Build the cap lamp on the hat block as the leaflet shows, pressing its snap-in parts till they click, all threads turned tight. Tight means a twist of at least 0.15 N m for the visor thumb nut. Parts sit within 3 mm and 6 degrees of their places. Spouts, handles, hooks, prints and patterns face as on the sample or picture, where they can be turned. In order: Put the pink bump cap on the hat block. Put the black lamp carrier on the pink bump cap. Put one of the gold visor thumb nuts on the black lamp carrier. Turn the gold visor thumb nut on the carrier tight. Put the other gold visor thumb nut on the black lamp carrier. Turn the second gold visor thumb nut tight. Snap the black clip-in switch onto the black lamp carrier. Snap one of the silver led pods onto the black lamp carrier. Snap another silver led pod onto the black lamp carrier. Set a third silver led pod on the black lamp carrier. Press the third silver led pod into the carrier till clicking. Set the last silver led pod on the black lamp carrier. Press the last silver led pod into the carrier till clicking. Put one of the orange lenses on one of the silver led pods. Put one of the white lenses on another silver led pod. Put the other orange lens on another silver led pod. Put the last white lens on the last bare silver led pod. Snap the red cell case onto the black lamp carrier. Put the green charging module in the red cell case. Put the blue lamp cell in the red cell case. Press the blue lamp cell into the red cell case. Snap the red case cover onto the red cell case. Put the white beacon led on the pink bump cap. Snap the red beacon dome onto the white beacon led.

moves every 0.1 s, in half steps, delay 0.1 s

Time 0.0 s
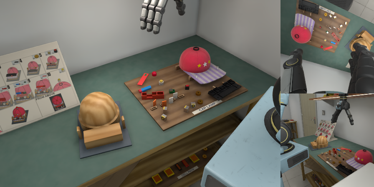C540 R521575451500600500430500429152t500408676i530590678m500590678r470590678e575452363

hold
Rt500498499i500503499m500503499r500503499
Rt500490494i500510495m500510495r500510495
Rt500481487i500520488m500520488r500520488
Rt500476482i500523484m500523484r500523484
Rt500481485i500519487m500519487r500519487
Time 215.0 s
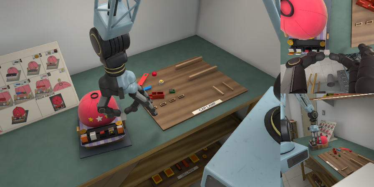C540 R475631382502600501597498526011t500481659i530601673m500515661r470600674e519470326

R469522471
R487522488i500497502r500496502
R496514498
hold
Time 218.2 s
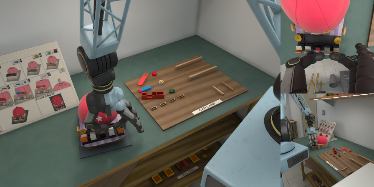C540 R469639376499600500596501527013t500480659i530596676m500516661r470596676e514473327

R522492494505500485500t500498499i500517490r500517490
R526496493505500482500i500516489r500515490
R526500496505500482500i500514489r500512491
Ri500510492r500511491
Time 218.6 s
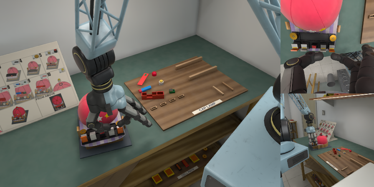C540 R473637375509600502596491526020t500477658i530615664m500521661r470615665e512476319

R507500499i500507495
hold
R501500501i500501499
Rr500501499
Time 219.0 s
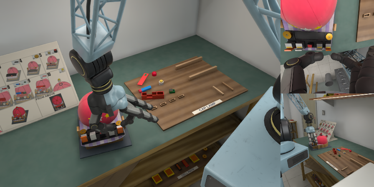C540 R475637376512599504596487526020t500477658i530624657m500521661r470624658e512476318

R498502504i500502498
R498502510
R498504513
R498504507
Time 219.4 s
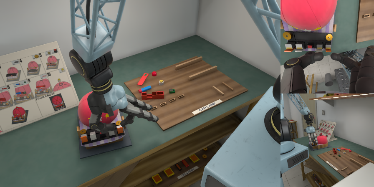C540 R474638377512599504596487526020t500477658i530622659m500521661r470625657e511477319

R499508501
R499510499
R497514500
R497514500
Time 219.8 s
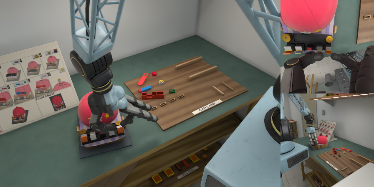C540 R474639377512599504596487526020t500478657i530622659m500521661r470625657e509478320

R497512500
R497510500
R501504501t500497503
R505496503500500497500t500496504
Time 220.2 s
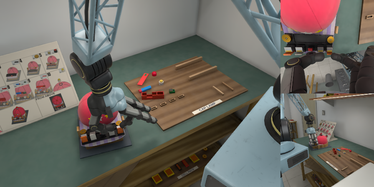C540 R473640377512599503596488526017t500480655i530622659m500521661r470625657e509478320

R507490502t500495505
R504486502t500495504
R503486497
R502484490t500500499
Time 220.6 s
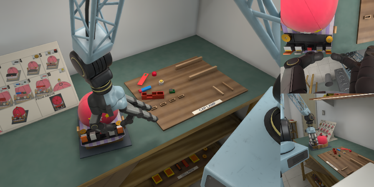C540 R474638377513599504596487526022t500476660i530622659m500521661r470625657e510477319

R502488487t500502498
R502492493
hold
R501500501
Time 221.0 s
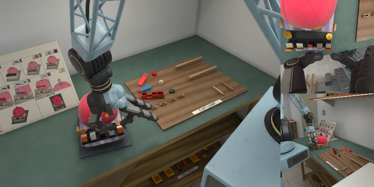C540 R474636376513599504596487526021t500477658i530622659m500521661r470625657e512476318

hold
R501498499t500498500m500502500
R500486500t500495500m500505500
R501470501t500492500m500508500
R504452504t500490500m500510500
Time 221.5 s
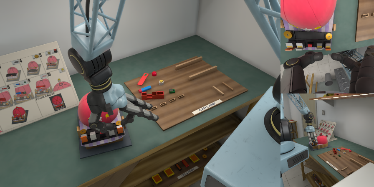C540 R474635376513599504596487526024t500475658i530622659m500523661r470625657e513475318

R508444512t500489503m500511503
R519454537499504501500t500488508i500503497m500512508
R532474560500506503500t500488513m500512512
R547494586498510504500t500489515m500511514
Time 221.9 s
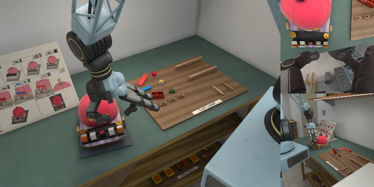C540 R477625380512599503596488525054t500461663i530622659m500538667r470625657e521469321

R556506602498512507500t500490510m500510509e492498560
R559516608498514507500t500493505e481508563
R558522604500514506500
R557524600500514506500
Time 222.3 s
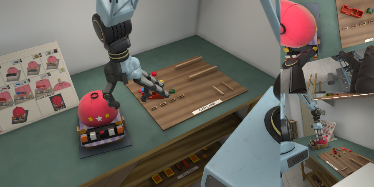C540 R488627400508600501598492517078t500449676i530622659m500550678r470625657e518470334

R555524601501514507500
R555526601501514507500t500500499
R554528597501512507500
R551530591500512506500
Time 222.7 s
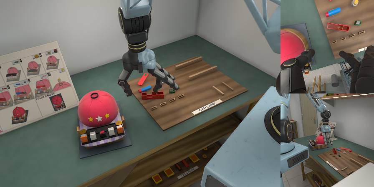C540 R499632421503600500600497507079t500448676i530622659m500550678r470625657e516473352

R545532581501510504500
R535536563
R520534538501502501500
R510530518
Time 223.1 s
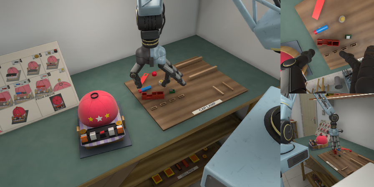C540 R507639436501600499600499502079t500448676i530622659m500550678r470625657e514478366

R502516506
hold
hold
R499514499
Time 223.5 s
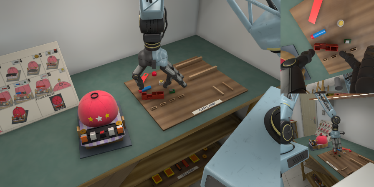C540 R507642437500600499600500502079t500448676i530622659m500550678r470625657e514479368

R499530499
R500536500
R500530500
R501522499
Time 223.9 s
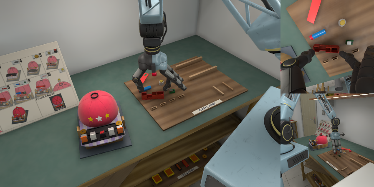C540 R507647437500600499600500502079t500448676i530622659m500550678r470625657e511482372

R500514500
R500506500
hold
hold
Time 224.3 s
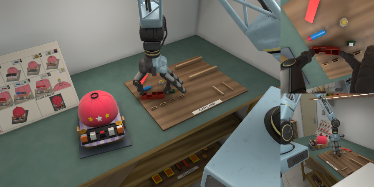C540 R507650437500600499600500502079t500448675i530622659m500550678r470625657e511483373

Rt500504500i500503497
Rt500507495
Rt500510490
Rt500504499i500503498m500495500r500499501
Rt500501504i500500499m500489499r500495504
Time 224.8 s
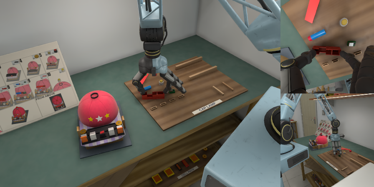C540 R507650437500600499600500502076t500453670i530622659m500552678r470625657e511483373

Ri500497502m500489500r500493506
R500494500t500506502i500492506m500487499r500492506
R499480499t500509498i500492506m500487498r500492506
R499462487t500509497i500492506m500488498r500492506
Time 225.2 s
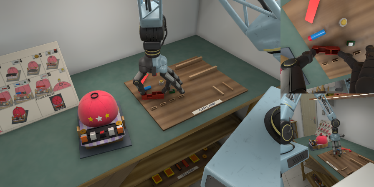C540 R507648437500600499600500502070t500452675i530616664m500545678r470616664e511482372

R499446466t500510497i500492505m500487498r500492505
R497442436500496500500t500510498i500492505m500485498r500492505
R490446405500492500500t500511498i500492505m500484497r500492505
R483454384500488500500i500492505r500492505e552444414
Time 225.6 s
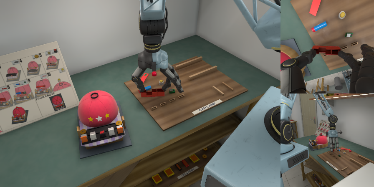C540 R506637425500600500600500504070t500452674i530606670m500546678r470606670e518473359

R470460376500486500500i500492504r500492504e568442432
R452464382499484499500i500492504r500493504e570450449
R433466394499486499500i500494503r500494503e544468447
R412472407499486499500
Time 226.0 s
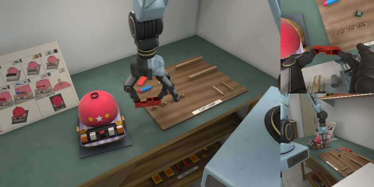C540 R498629402500600500599500514070t500452674i530597675m500546678r470597675e531463346

R393478421499486499500
R379484439499486501500
R374492454499488501500
R383504465499490501500
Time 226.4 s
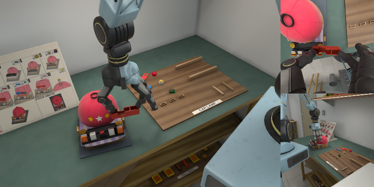C540 R478626389501600500597499522070t500452674i530595676m500546678r470595676e528464337

R401520476499492501500
R430532485
R462536494
R486530499
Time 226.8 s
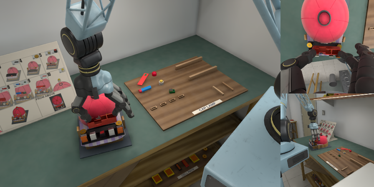C540 R459632384501600500596499527070t500452674i530595676m500546678r470595676e514473334

R499516501
hold
R501500501500500500500
hold
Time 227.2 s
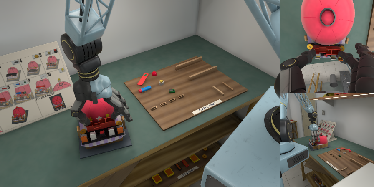C540 R459634384500600500596500527071t500452674i530595676m500546678r470595676e513474335

hold
R500504500
R499510499501500499500
R496514498
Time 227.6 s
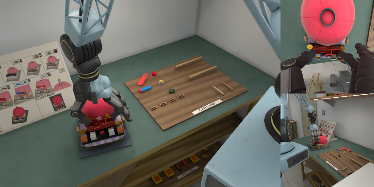C540 R459634384501600500596499527071t500452674i530595676m500546678r470595676e513474334

R496514498
R500512500
R503508500
R501506499
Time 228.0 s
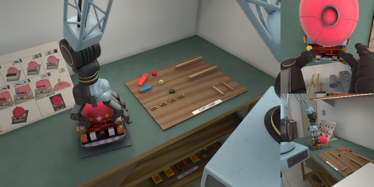C540 R458637384501600500596499527071t500452674i530595676m500546678r470595676e510476334

R500504500
hold
hold
hold
R500506500
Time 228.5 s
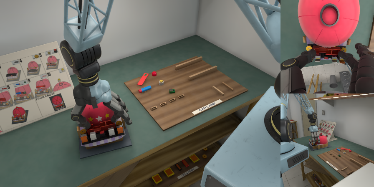C540 R458638384501600500596499527071t500452674i530595676m500547678r470595676e510476335

R500512500
R500520500
R500526500
R500530500
R500534500
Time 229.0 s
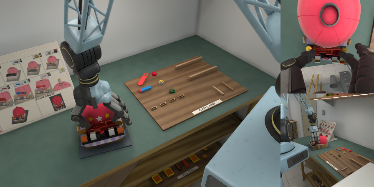C540 R458638384501600501596499527072t500453673i530595676m500548676r470595676e509477335

R501536499
R503538500
hold
hold
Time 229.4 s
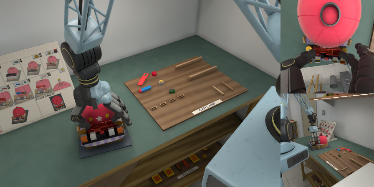C540 R458639384501600501596499527073t500452672i530595676m500548675r470595676e509477335

R501528499
R501518499
R501510499
R503504500
R501502499
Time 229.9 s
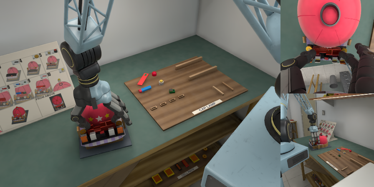C540 R458638384501600501596499527072t500452673i530595676m500547676r470595676e509477334

hold
R500504500
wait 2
Rt500506499m500491499
R500502500t500499500m500499500
R501498499t500499501m500501501
R501492499
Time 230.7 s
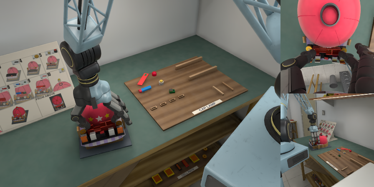C540 R458638384501600500596499527072t500452673i530595676m500547677r470595676e509476334

R500482500t500498502m500502501
R500474500t500496505i500510495m500503501r500510495
R500474500t500497503i500517491r500517491
R501480501t500499501i500517490m500501500r500517490
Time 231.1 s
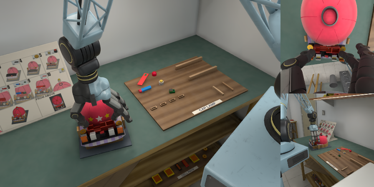C540 R458634383501600500596499527079t500448677i530604672m500550678r470604672e512474333

R501490501i500516489m500499500r500515489
Rt500501499i500513490r500512490
Ri500510492r500510492
Rt500501499
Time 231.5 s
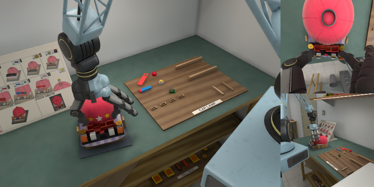C540 R458632384501600500596499527078t500448677i530622659m500550678r470621660e513474333

Rr500503497
R501492501t500503499i500501499m500497499r500501499
R505480506t500506494m500493494r500501499
R518472514500492500500t500509489m500490489
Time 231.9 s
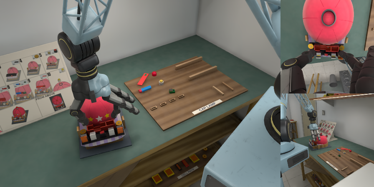C540 R459631384501600500596499527071t500452675i530624657m500546676r470624657e514473333

R535474530501478499500t500510486m500490486
R550484544501458499500t500510487m500491488
R556494551500438497500t500509491m500491493
R562504552502424496500m500490497
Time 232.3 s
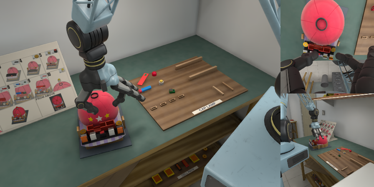C540 R467627392502600501586498552044t500465659i530624657m500532661r470624657e521468340

R562508555503416497500t500503498m500490499
R563512553504414496500t500503501m500490500
R563514556504414496500t500505502m500495500
R561516553503416497500t500507502m500495500
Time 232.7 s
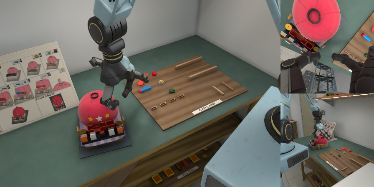C540 R480629403502600505541495591028t500470658i530624657m500521660r470624657e527466351

R559516552504420499500
R558514550504424499500t500504500
R553512544503430500500t500504500
R549512540503436500500t500504499
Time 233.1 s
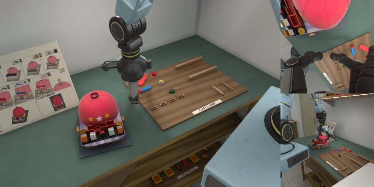C540 R490632412500600507494493600020t500475659i530624657m500519660r470624657e532465360

R546514540503440500500t500500499
R543512537503442500500t500501498i500498501m500496498r500498502
R542512535503444500500t500501500i500501500m500499500r500501500
R542510535501446501500t500501500i500501500m500498499r500500501e537502545
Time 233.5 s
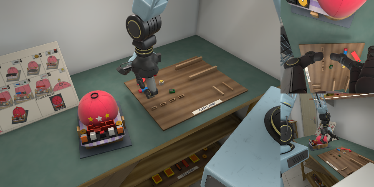C540 R500635420496600508448491585016t500477657i530623658m500516659r470624657e542464374

R542510535501446501500t500504499i500497503m500496498r500496503e532502542
R540510536501446501500t500502500i500499500m500501500r500499500e530504540
R542512535501444501500i500501499m500503501r500503497e530506540
R543512537501444501500i500503497r500503497e534508542
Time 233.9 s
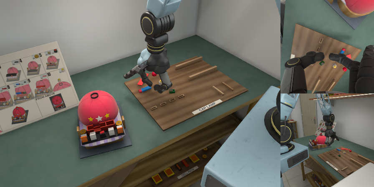C540 R508637428492599506420490559013t500480657i530620661m500516659r470619662e548465382

R540512536501444501500r500503497e536508543
R542512538501446501500i500505496r500503497e537510545
R543516539500444503500i500505496r500506494e538512549
R545518538500442503500e540514550
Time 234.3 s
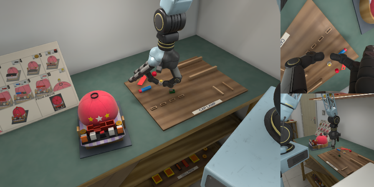C540 R516640435489599502404488524015t500480657i530622660m500518660r470618663e555467391

R547522541500448503500i500503497e541518555
R549528542501458501500
R540534536501474501500
R526536523
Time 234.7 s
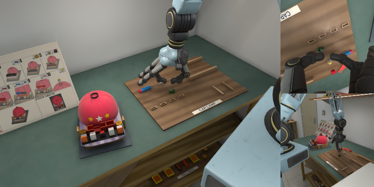C540 R525645443487599499401487494015t500480657i530625657m500518660r470619662e563471403

R509526508500498500500
hold
hold
hold
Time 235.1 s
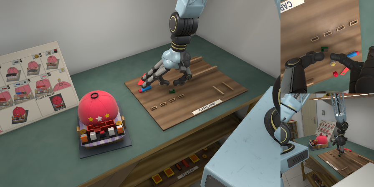C540 R527649444486599499401486493015t500480657i530625657m500518660r470619662e564474406

R500500500
R500504500
R500516500
R500530500
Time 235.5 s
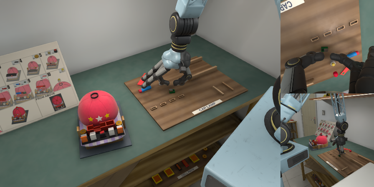C540 R527650444487599499401486493015t500480657i530625657m500518660r470619662e563474407

R499534501
R500530500
R499520499
R500514500
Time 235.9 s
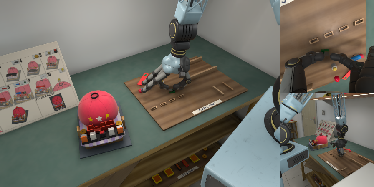C540 R527656444487599499401487493015t500480657i530625657m500518660r470619662e562478412

hold
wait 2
Rt500502500m500498500
Rt500505500m500496500
Rm500496500
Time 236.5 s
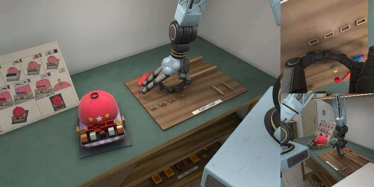C540 R527657444487599499401486493013t500481657i530625657m500517660r470619662e562479413

Rt500504500m500495500
Rt500503500m500501500
Rt500499500m500499500
Rt500501499i500497503m500495498r500504496
Ri500493506r500502499
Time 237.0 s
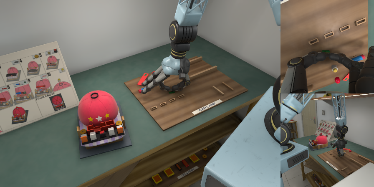C540 R527656444487599499401486493007t500484658i530625657m500515660r470619662e562479413

R500498500t500502499i500493506m500495498r500501500
R500484500t500503498i500494505m500494497r500499501
R497468497500504500500t500504498i500493505m500493497r500496503
R487454485501510501500i500493505r500495504
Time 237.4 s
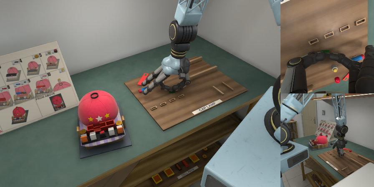C540 R526655444487599499401486493007t500484658i530617663m500514660r470618663e562477410

R475450474500522500500t500505497i500493505m500492496r500495503
R465456464500540500500t500506497i500492505m500491495r500495504
R460466461499554501500i500492505m500490495r500494504
R458476459499560501500i500493504r500493504e455476438
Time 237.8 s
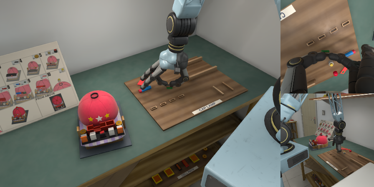C540 R522646440486599501401486509007t500484658i530609669m500514660r470613667e559471401

R461480462500560500500i500493504r500497502e457482442
R461482462500560500500e458484444
R464486462500558500500i500495502r500505497e458488447
R464486465500558500500e456490445
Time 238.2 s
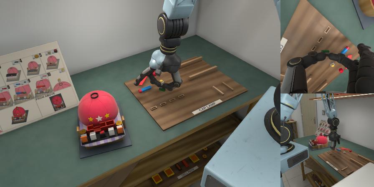C540 R514641431488599507417486553007t500484658i530600674m500514660r470605672e549466386

R462488464499556499500i500497501e455492444
R462488464500556500500i500497501e455494444
R462490464500556500500e457496442
R462490464500558500500e457498442
